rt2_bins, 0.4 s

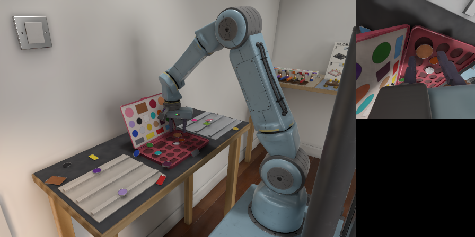R 495 -23 39, 0 1 -100, -86 -51 0, 41. Camera -72 631 441, 59 -71 -38, -77 -63 -1

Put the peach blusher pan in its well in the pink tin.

0 128 128 116 128 128 128 109
